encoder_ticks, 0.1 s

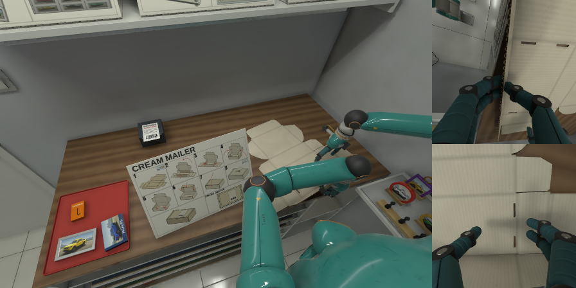R joints 87 80 -84 104 -88 70 -60, 477 -328 898, 7 1 -100, 23 -97 1, 77, tips 0 -48 146, 12 46 147, -12 46 146. L joints 88 -2 -66 86 -123 95 113, 340 -216 900, 20 -14 -97, 96 24 17, 0, tips 0 7 144, 12 -6 146, -12 -7 146. Torso joints 468. Base. Camera 105 315 1605, 62 -20 -76, -29 -96 1
3039,2957,1093,3230,1041,2845,1367,77,0,-48,146,12,46,147,-12,46,146,3051,2024,1302,3032,649,3130,3333,0,0,7,144,12,-6,146,-12,-7,146,468,0,0,2048

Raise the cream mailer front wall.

3038,2956,1093,3229,1041,2844,1367,77,0,-48,146,12,47,147,-12,46,147,3049,2023,1300,3036,648,3131,3338,0,0,-21,125,12,19,132,-12,16,132,468,0,0,2048
